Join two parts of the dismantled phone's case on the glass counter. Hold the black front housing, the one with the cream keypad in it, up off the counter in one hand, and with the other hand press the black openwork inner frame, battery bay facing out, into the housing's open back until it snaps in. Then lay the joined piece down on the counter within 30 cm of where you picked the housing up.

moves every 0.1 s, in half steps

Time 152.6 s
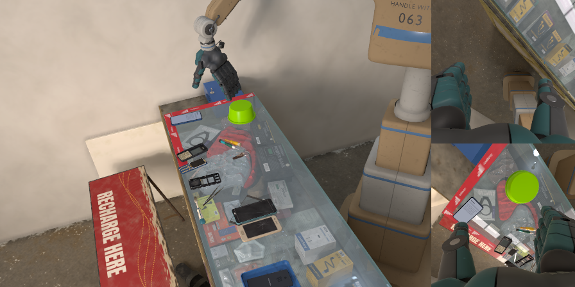C537 R475712625501600501586500449156t500404681i543593684m514593684r486593684l457593684e538597651 L630698397500600500414500551156t500597680i543407683m514407683r486407683l457407683e680649462

R507494503 L502496502t500499500i500501500m500501500r500501500l500501500
R503492497500496500500t500506500i500494500m500494500r500494500l500494500 L496500509503500503500t500494500i500506500m500506500r500506500l500506500
R498490490500492500500t500511500i500489500m500489500r500489500l500489500 L486504518506498509500t500488500i500512500m500512500r500512500l500512500
R494490481500488500500t500511500i500489500m500489500r500489500l500489500 L476510528511496512500t500488500i500512500m500512500r500512500l500512500
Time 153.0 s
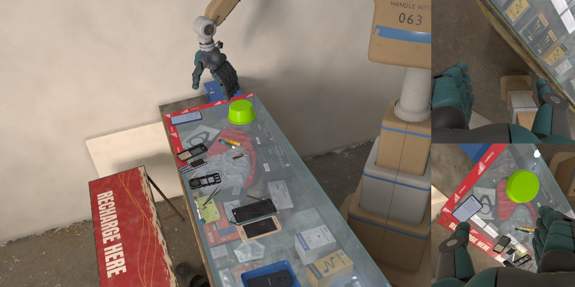C537 R474711623501600501588499453149t500411682i543585684m514585684r486585684l457585684e538599650 L628699400496600503414495550149t500589681i543415684m514415684r486415684l457415684e680650462

R487490472500482500500t500509499i500495500m500495500r500495500l500495500 L467510534513496513500t500489500i500511500m500511500r500511500l500511500
R484488465500478502500t500503501 L459510544516496517500t500490499i500511500m500511500r500511500l500511500
R480486459498474502500t500499499i500499500m500499500r500499500l500499500 L450508552519494522500t500490499i500511500m500511500r500511500l500511500
R477486454498470500500t500499500i500501500m500501500r500501500l500501500 L447506557524492523500t500490500i500511500m500511500r500511500l500511500
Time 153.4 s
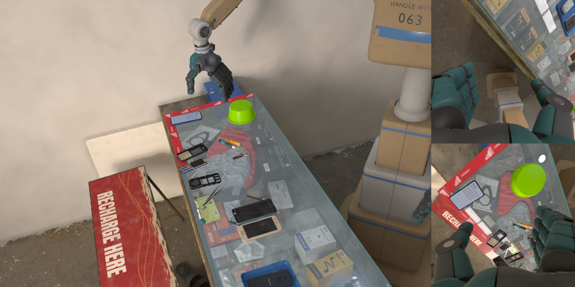C537 R469710615501600500595499469141t500415681i543582684m514582684r486582684l457582684e537606649 L617702410483597516413477545123t500577681i543428684m514428684r486428684l457428684e680652464

R476486448500466500500t500509502i500497501m500497501r500497501l500497501 L446502560526492523500t500489500i500511500m500511500r500511500l500511500
R475486446500466502500t500501499i500498499m500498499r500498499l500498499 L446496562528492524500t500489500i500511500m500511500r500511500l500511500
R473486447500466502500t500501500i500499500m500499500r500499500l500499500 L446492562528492524500t500489500i500511500m500511500r500511500l500511500
R473486447500466502500t500509502i500496501m500496501r500496501l500496501 L450488561528492522500t500489500i500511500m500511500r500511500l500511500
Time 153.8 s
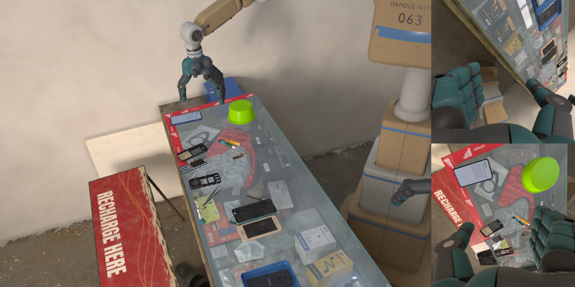C537 R462708603501600501600499495136t500418681i543580684m514580684r486580684l457580684e533618642 L605701423466588533417456533100t500567681i543441684m514441684r486441684l457441684e679654466

R473486447498466502500t500499499i500501500m500501500r500501500l500501500 L452484560530492522500t500489500i500511500m500511500r500511500l500511500
R473486447498466500500t500506501i500497500m500497500r500497500l500497500 L454478558532492521500t500489500i500511500m500511500r500511500l500511500
R474486449500466500500t500497498i500500499m500500499r500500499l500500499 L458474557531492520500t500489500i500505500m500505500r500505500l500505500
R476486450500468502500t500502500i500499500m500499500r500499500l500499500 L461472552531492520500t500490500i500505500m500505500r500505500l500505500
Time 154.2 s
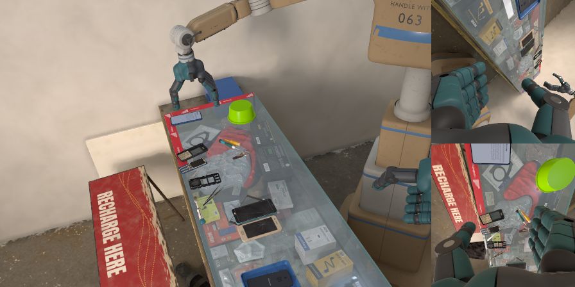C537 R455706591502600500598498522131t500421682i543578684m514578684r486578684l457578684e529627629 L594697436452573548423439516079t500556681i543451684m514451684r486451684l457451684e678656468

R477486452501472504500t500509501i500497501m500497501r500497501l500497501 L464468549531492520500t500497500i500502500m500502500r500502500l500502500
R480488457500474502500t500497499i500501500m500501500r500501500l500501500 L466464549533492517500t500492499i500506499m500506499r500506499l500506499
R486490464500476502500 L468460546533492517500t500497500i500501500m500501500r500501500l500501500
R487490470498480502500i500502499m500502499r500502499l500502499 L471458542533494517500t500493499i500503499m500503499r500503499l500503499
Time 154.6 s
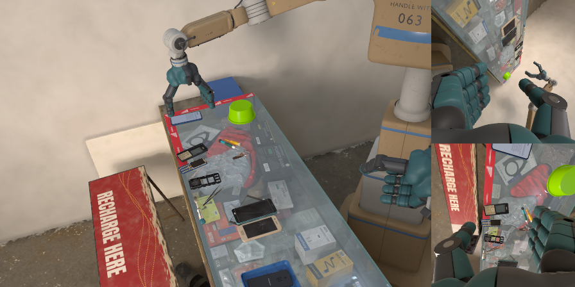C537 R451705583502600501592498539130t500422682i543578684m514578684r486578684l457578684e526631617 L586690445442556559429429497070t500550680i543455683m514455683r486455683l457455683e678658471

R488490476498484502500 L474458541532494515500t500499500i500499500m500499500r500499500l500499500
R493492479500488502500 L478456538534494515500
R496492484500490502500 L479454534534494515500
R500492490500494502500 L483452526532494513500
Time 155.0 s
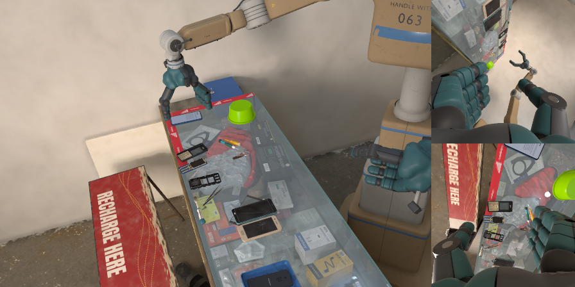C537 R448704577501600501587499549134t500419681i543579684m514579684r486579684l457579684e524631610 L579680453433531568439426473068t500549680i543454683m514454683r486454683l457454683e677660473

L487452524530496514500
L490456521527498512500
L491462516525498511500
L495468513522498507500
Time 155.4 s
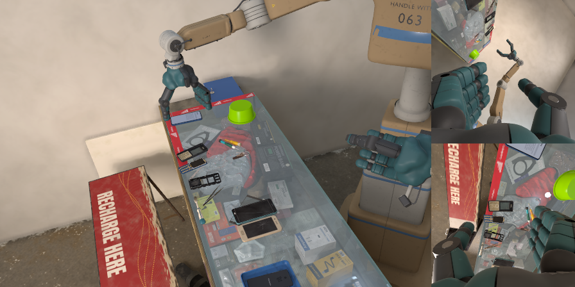C537 R448704577501600501587499549134t500419681i543579684m514579684r486579684l457579684e524631609 L576671457430512571445428457069t500549680i543454683m514454683r486454683l457454683e676661474

L498472511518498506500
L500474508516498507500
L499476506513498505500
L501482504509500504500
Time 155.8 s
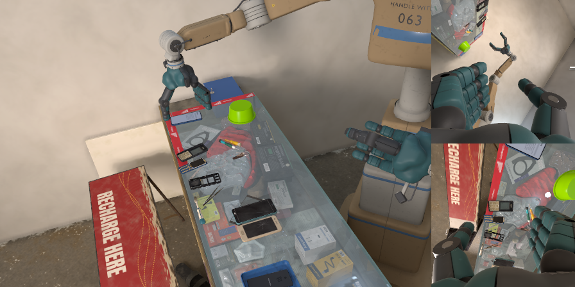C537 R448704577501600501587499549134t500419681i543579684m514579684r486579684l457579684e524631609 L575667458429502571448432449069t500549680i543454683m514454683r486454683l457454683e676662476

L503490503
hold
hold
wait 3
R507492505 L507494503
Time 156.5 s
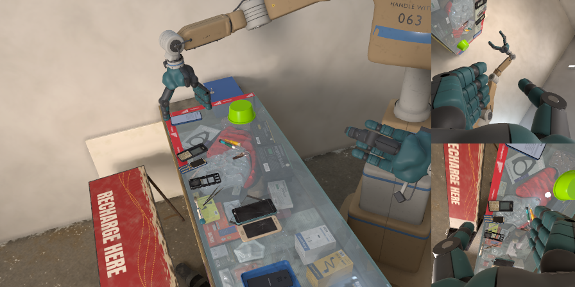C537 R448704577501600501587499549134t500419681i543579684m514579684r486579684l457579684e524631609 L575666458429500571448432449069t500549680i543454683m514454683r486454683l457454683e676662476

R509490504 L507492505
R509490504
hold
hold
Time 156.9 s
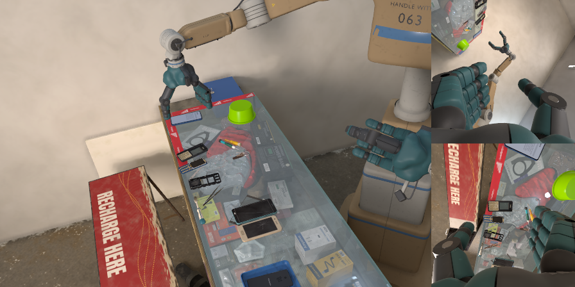C537 R448703577501600501587499549134t500419681i543579684m514579684r486579684l457579684e524631611 L576666459429501571448432449069t500549680i543454683m514454683r486454683l457454683e676663476

hold
R506496501
R507502503e497510478 L505504503e493500495
R505514503e497522478 L505516503e493512495
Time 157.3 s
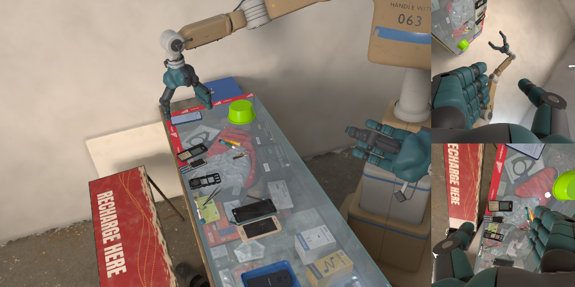C537 R448704577501600501587499549134t500419681i543579684m514579684r486579684l457579684e524632611 L576667459429501571448432449069t500549680i543454683m514454683r486454683l457454683e676663476

R505528503e497534476 L505530503e493524495
R504538501e497542476 L504538501e490528494
R506548501e499548476 L504548501e490532494
R506546501e497548478 L504546501e490532494
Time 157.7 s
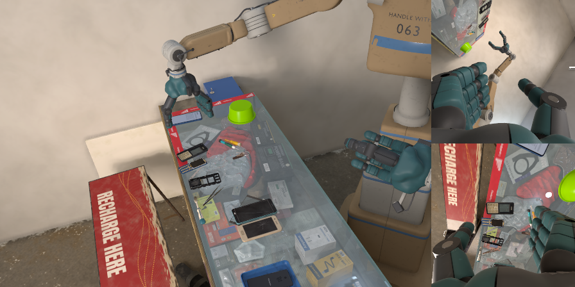C537 R448713577501600501587499549134t500419681i543579684m514579684r486579684l457579684e524640610 L576676459429500571448432448069t500549680i543454683m514454683r486454683l457454683e676671476

R507538503e497544480 L504538501e490532494
R505536505e497544480 L505538503e490532494
R505538503e497544478 L505540503e490532494
R506534501e495542479 L502536502e490532494
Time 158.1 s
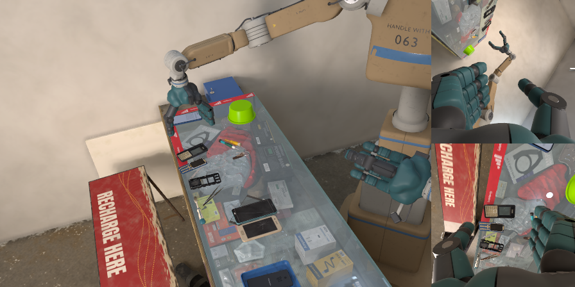C537 R448724577501600501587499549134t500419681i543579684m514579684r486579684l457579684e524650610 L576686459429500571448432448069t500549680i543454683m514454683r486454683l457454683e676680476

R506536501e497544480 L502538502e490534494
R505538503e496544481 L504538501e491536496
R505538503e497544480 L504540501e493536495
R505536503e496544481 L504538501e493536495
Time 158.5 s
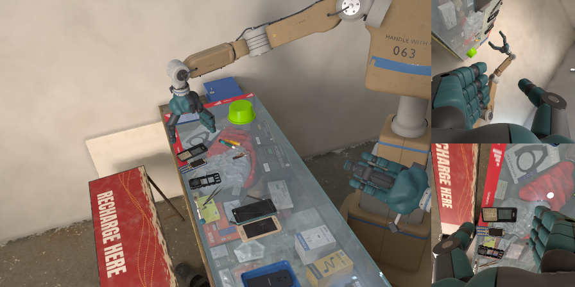C537 R448733577501600501587499549134t500419681i543579684m514579684r486579684l457579684e524659610 L576696458429500571448432448069t500549680i543454683m514454683r486454683l457454683e676690476

R506538501e496546481 L503538503e491536496
R506538501e497544480 L502538502e491536496
R506534501e496544482 L504538501e493536495
R505524503e495538487 L504526501e495536495
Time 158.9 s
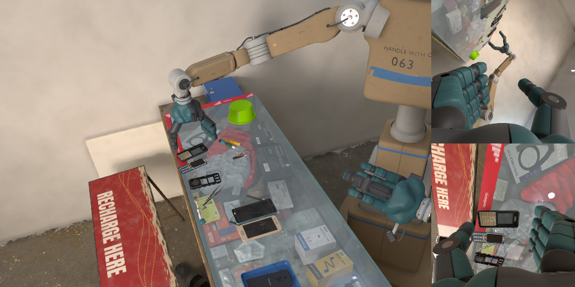C537 R448742577501600501587499549134t500419681i543579684m514579684r486579684l457579684e524668610 L576705458429500571448432448069t500549680i543454683m514454683r486454683l457454683e676700476

R505510503e496524484 L505512503e493520495
hold
hold
L502498502
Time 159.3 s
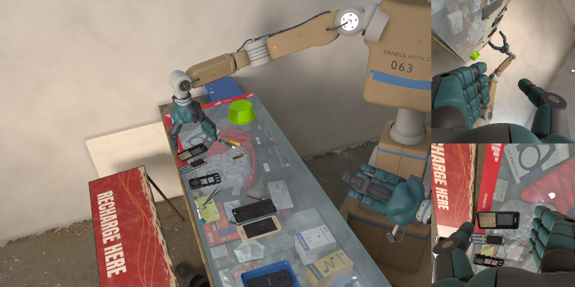C537 R448743577501600501587499549134t500418681i543579684m514579684r486579684l457579684e524671611 L576705459429500571448432449069t500549680i543454683m514454683r486454683l457454683e676704476

hold
hold
R504498501
R504500499
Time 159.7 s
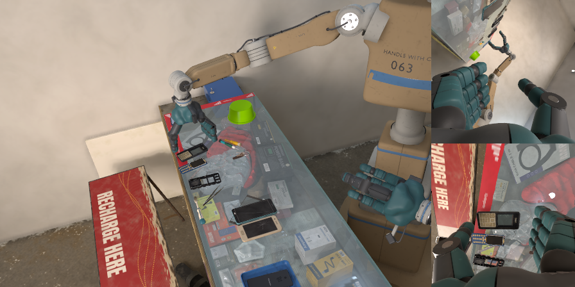C537 R448743577501600501587499549134t500418681i543579684m514579684r486579684l457579684e524671611 L576706459429500571448432449069t500549680i543454683m514454683r486454683l457454683e676703476

R502504498
R502506498 L504496501
R503506497
R503506497
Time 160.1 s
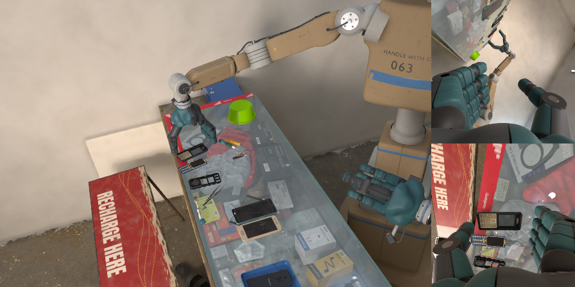C537 R448745576501600501587499549134t500418681i543579684m514579684r486579684l457579684e524672609 L576706458429500571448432449069t500549680i543454683m514454683r486454683l457454683e676703476

R502506498
R502504498
R502504498
R503506497
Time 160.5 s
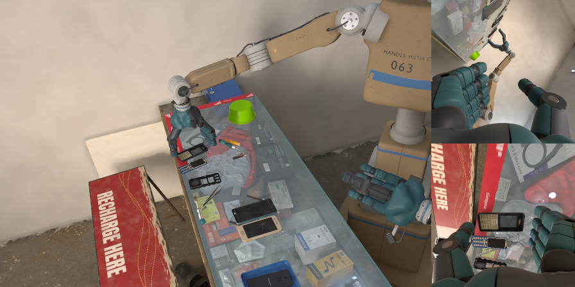C537 R447748575501600501587499549134t500418681i543579684m514579684r486579684l457579684e524673606 L576706458429500571448432449069t500549680i543454683m514454683r486454683l457454683e676703476

R503506497500498500500
R502504500
R502504498
R503506497
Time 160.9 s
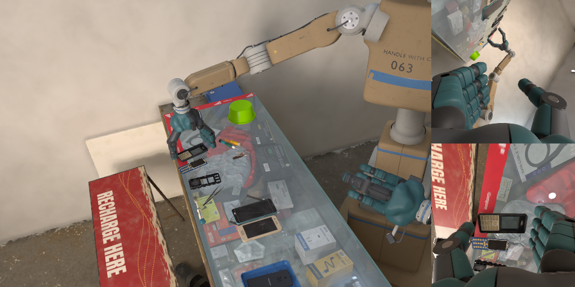C537 R446750575502600501587498550134t500418681i543579684m514579684r486579684l457579684e523673603 L576706458429500571448432449069t500549680i543454683m514454683r486454683l457454683e676703476

R504504499
R506504501
R506506501
R507506503
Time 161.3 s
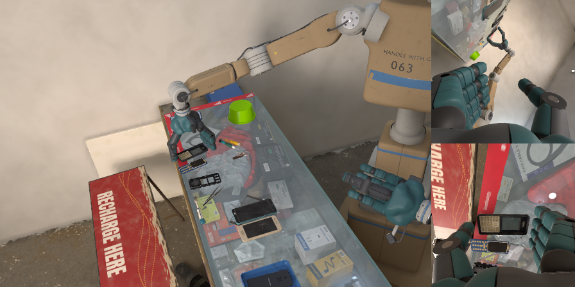C537 R446752574502600501587498550134t500418681i543579684m514579684r486579684l457579684e524674601 L576706459429500571448432449069t500549680i543454683m514454683r486454683l457454683e676703476

R505506503
R505504503
R506500501
R506498501
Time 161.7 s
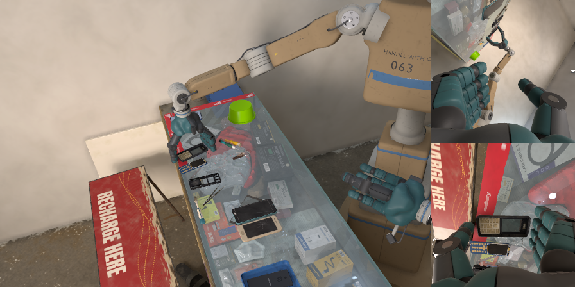C537 R446754574502600501587498550135t500418681i543579684m514579684r486579684l457579684e524675600 L576706458429500571448432449069t500549680i543454683m514454683r486454683l457454683e676703476

R506502501
R507494503
hold
hold
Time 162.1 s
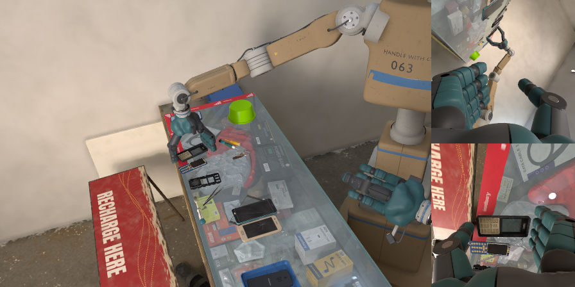C537 R446754574502600501587498550135t500418681i543579683m514579683r486579683l457579683e524675600 L576706458429500571448432449069t500549680i543454683m514454683r486454683l457454683e676703476

hold
hold
R506496501
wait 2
R506498501i500499500m500499500r500499500l500499500
Rt500505500i500494500m500494500r500494500l500494500
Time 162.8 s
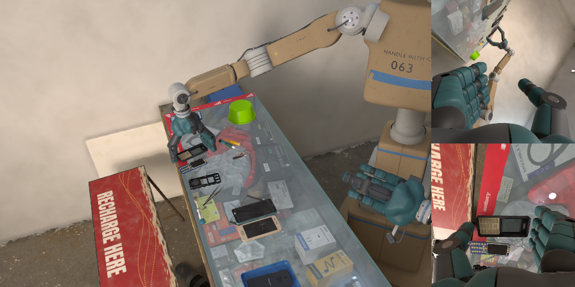C537 R446754574502600501587498550134t500419681i543579683m514579683r486579683l457579683e524675600 L576706459429500571448432449069t500549680i543454683m514454683r486454683l457454683e676703476

Rt500511500i500488500m500488500r500488500l500488500
Ri500488500m500488500r500488500l500488500
Rt500499500i500501500m500501500r500501500l500501500
Rt500504501i500500501m500500501r500500501l500500501
Rt500506502
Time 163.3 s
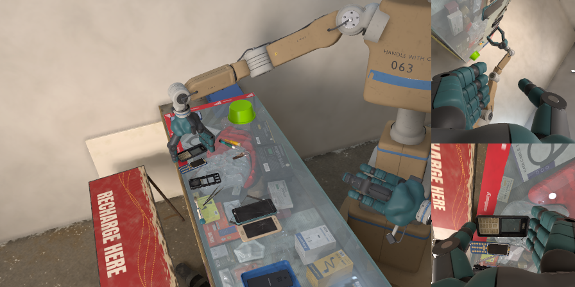C537 R446754574502600501587498550124t500423681i543573683m514573683r486573683l457573683e523675599 L576706458429500571448432448069t500549680i543454683m514454683r486454683l457454683e676703476

Rt500508501i500496501m500496501r500496501l500496501
Ri500495500m500495500r500495500l500495500
R507500503t500508500
Rt500508501
Rt500509501
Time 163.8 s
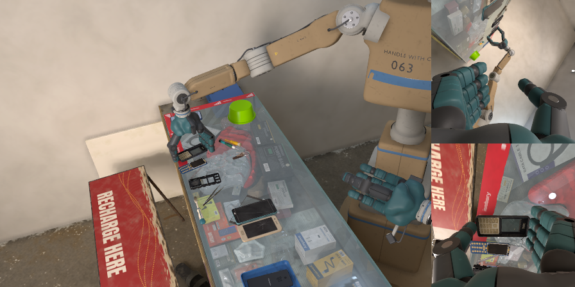C537 R446754574502600501587498550120t500425681i543571684m514571684r486571684l457571684e523674599 L576706459429500571448432449069t500549680i543454683m514454683r486454683l457454683e676703476

R507492503t500511502i500495501m500495501r500495501l500495501 L504492501502500502500
R507478503 L504486499507500503500
R507458503t500512502i500494501m500494501r500494501l500494501 L506480499513500503500
R506438501498500502500t500513501 L505472497520500506500
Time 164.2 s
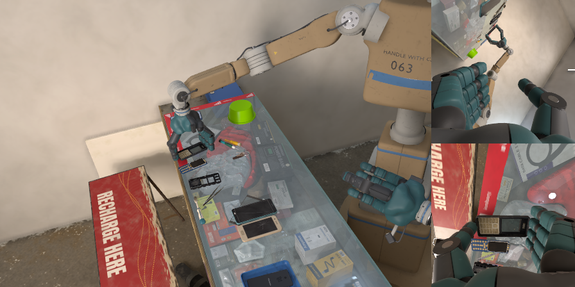C537 R446752574502600501587498550119t500426681i543571684m514571684r486571684l457571684e523674602 L576704458429497571449433446069t500549680i543454683m514454683r486454683l457454683e676703476

R514424497496496501500 L507466494525500509500
R522416487494490501500t500515501 L507460494529500510500
R535414474488482503500 L505456495533500511500
R549418462484474504500t500516501i500493500m500493500r500493500l500493500 L503452495536500512500
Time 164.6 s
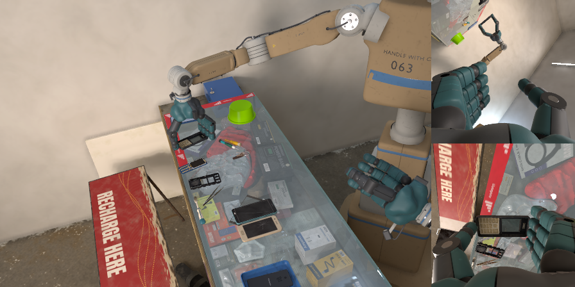C537 R450734571499600497583502556118t500426681i543571684m514571684r486571684l457570684e524668613 L576696456431476568452444432069t500549680i543454683m514454683r486454683l457454683e675703476

R556428456482470502500 L502448498536500512500
R559438452480468503500 L498444500538500512500
R558448450480468503500 L491442506535500510500
R559452452480468503500 L484440512531500509500
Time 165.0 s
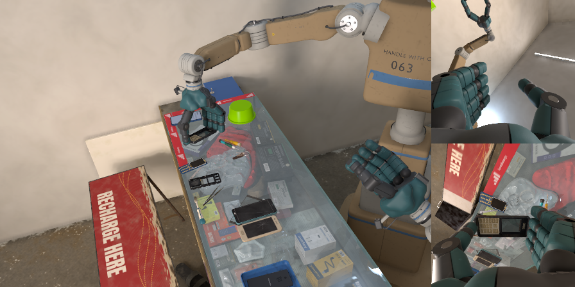C537 R461721560498599484568513573118t500426680i543570683m514570683r486570683l457570683e525658626 L575684456434454559456461419069t500549680i543454683m514454683r486454683l457454683e674705479

R559454452480466503500 L476442520525500509500
R557456452480466503500 L469446528516498507500
R556456450480468503500 L468456530509498502500
R557456452480468503500 L473466527
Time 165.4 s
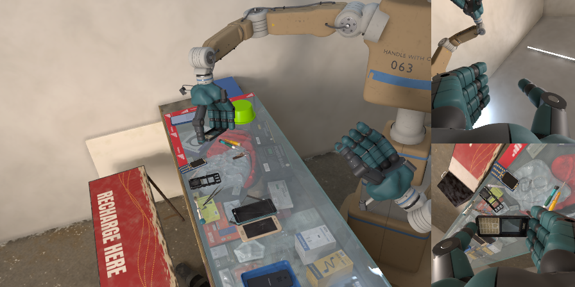C537 R473713549501596471548525584118t500426680i543570683m514570683r486570683l457570683e526647632 L568673461435444552458470415069t500549680i543454683m514454683r486454683l457454683e669707486

R559454452480468503500 L480476519
R557454452481468504500 L489484513
R557454452481468504500 L496490509
R557456452481468504500 L499492506
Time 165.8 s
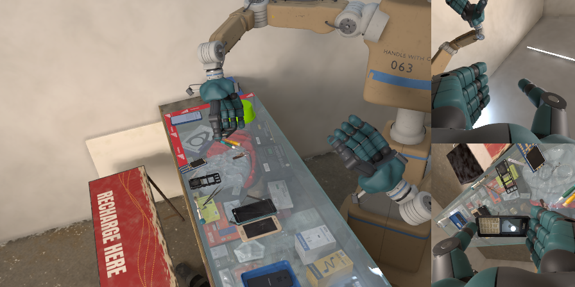C537 R485705537507591460526537589118t500426680i543570683m514570683r486570683l457570683e527638633 L564670464435444552458470414069t500549680i543454683m514454683r486454683l457454683e667707488

R557454452481466504500
R555456453480466503500
R557456452480468503500
R557458452481468504500
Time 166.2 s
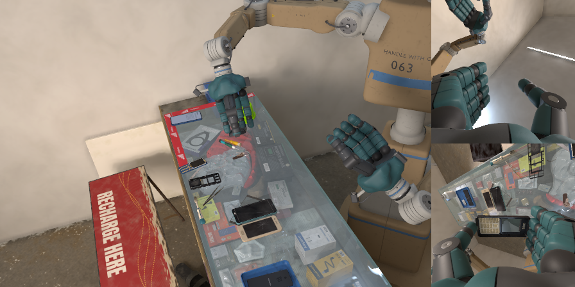C537 R497697526516586451503549587118t500426680i543570683m514570683r486570683l457570683e526637632 L564669464435444551458470414069t500549680i543454683m514454683r486454683l457454683e667707488

R557456452481468504500
R557458452480468503500
R557458452480468503500
R557458452481468504500
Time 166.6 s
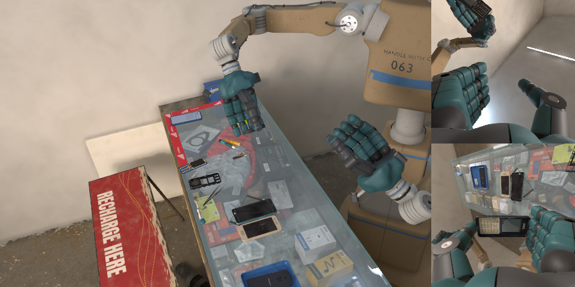C537 R509688514526579444481561577118t500426680i543570683m514570683r486570683l457570683e524646627 L564669464435444551458470414069t500549680i543454683m514454683r486454683l457454683e667707488

R557460452481468504500
R558460450482468502500
R558458450482468502500
R556458450481468504500
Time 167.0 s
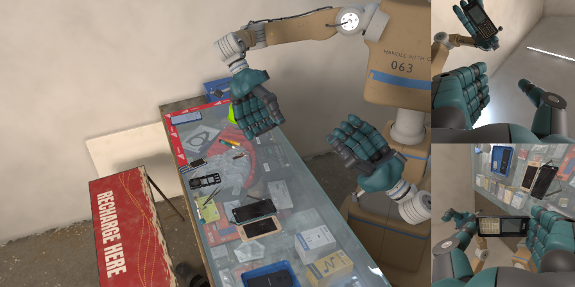C537 R521680503538572442462569561118t500426680i543570683m514570683r486570683l457570683e522658615 L564669464435444551458470414069t500549680i543454683m514454683r486454683l457454683e667707488

R556460450481468504500
R556460450482470504500
R556460448482470502500
R556458448480468503500
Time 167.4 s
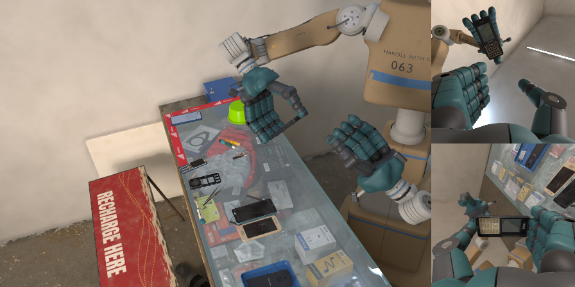C537 R532672491549566443447575540118t500426680i543570683m514570683r486570683l457570683e521668598 L564669464435444551458470414069t500549680i543454683m514454683r486454683l457454683e667707488

R553462453482470504500
R550464458484474504500
R544466461486476503500
R539470466488480503500
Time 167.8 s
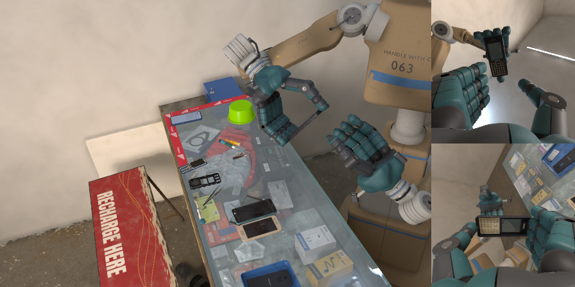C537 R543664481559561447439577519118t500426680i543570683m514570683r486570683l457570683e523672580 L564669464435444551458470414069t500549680i543454683m514454683r486454683l457454683e667707489

R533476472490484502500
R528480477490486502500
R521484483492490502500
R516488490496494501500
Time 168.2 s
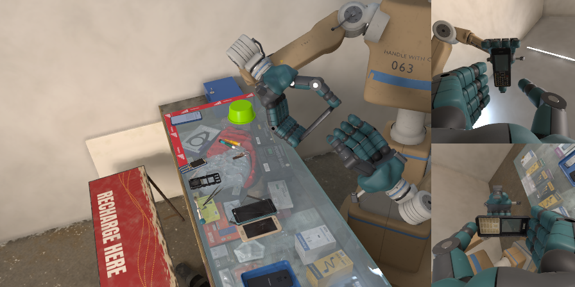C537 R548661476564558450436577507118t500426680i543570683m514570683r486570683l457570683e525673570 L564669464435444551458470414069t500549680i543454683m514454683r486454683l457454683e667707489

R511490495498496500500
R508492498
R504494499
hold
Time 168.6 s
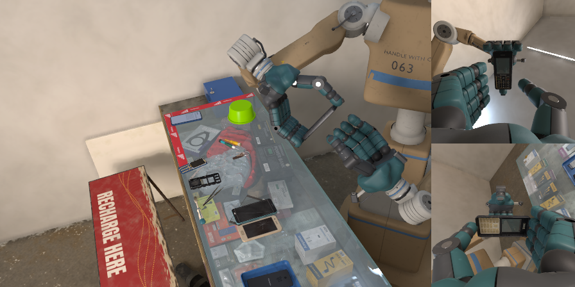C537 R549660475565558451436577505118t500426680i543570683m514570683r486570683l457570683e526673568 L564669464435444551458470414069t500549680i543454683m514454683r486454683l457454683e667707489

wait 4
R502498502
hold
hold
hold
L499492506
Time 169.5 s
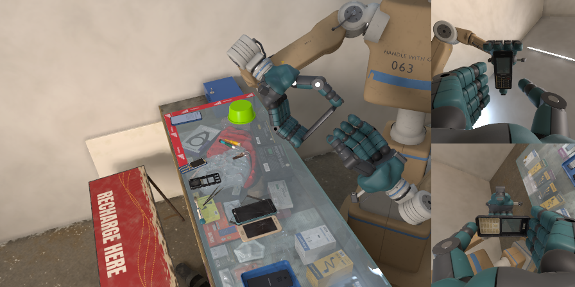C537 R549660474565558451436577505118t500426680i543570683m514570683r486570683l457570683e526673568 L564669464435444551458470414069t500549680i543454683m514454683r486454683l457454683e667707489

L494486512
L487480515
L484478518
L482478521
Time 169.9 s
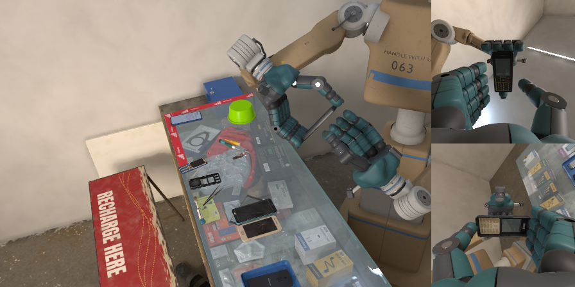C537 R549660475565558451436577505118t500426680i543570683m514570683r486570683l457570683e526673568 L561666466435444552458470414069t500549680i543454683m514454683r486454683l457454683e664707490

L480478521
L484478518
L487480515t500499500
L491484512t500497500i500501500m500501500r500501500l500501500
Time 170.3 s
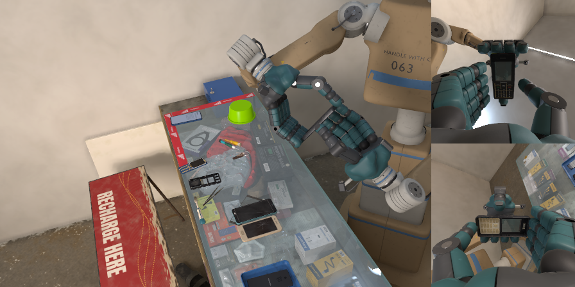C537 R549660475565558451436577505118t500426680i543570683m514570683r486570683l457570683e526673568 L556663470435444551458470414069t500549680i543454683m514454683r486454683l457454683e661705492

L496488509t500499500
L499492506t500497500
L503494503t500499500i500501500m500501500r500501500l500501500
R504496501500498500500 L505496503500502500500
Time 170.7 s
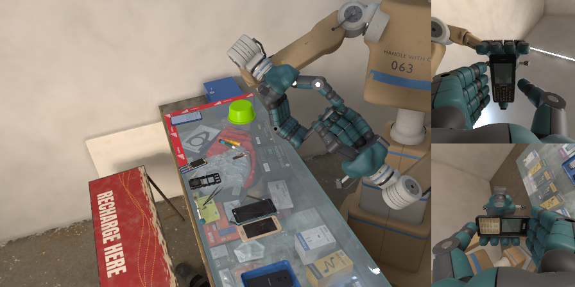C537 R549660474565558451436577505118t500426680i543570683m514570683r486570683l457570683e526673568 L555662471435444551458470414066t500547680i543455683m514455683r486455683l457455683e660705492

Lt500497500i500503500m500503500r500503500l500503500
L504496501t500492500i500508500m500508500r500508500l500508500
Lt500488500i500512500m500512500r500512500l500512500
Lt500497500i500502500m500502500r500502500l500502500
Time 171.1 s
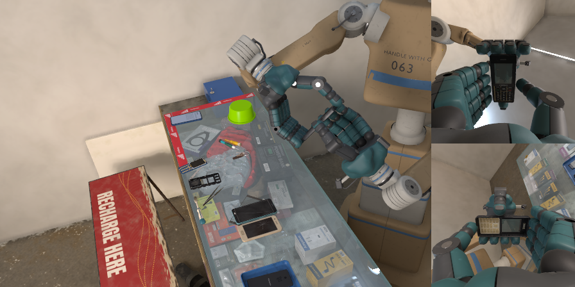C537 R549660474566558451436577505118t500426680i543570683m514570683r486570683l457570683e526673568 L555661471436444552457470415055t500542681i543461684m514461684r486461684l457461684e660705492

Lt500493499i500502500m500502500r500502500l500502500
Lt500487497i500504499m500504499r500504499l500504499
Lt500479494i500508498m500508498r500508498l500508498
Li500508498m500508498r500509498l500509498
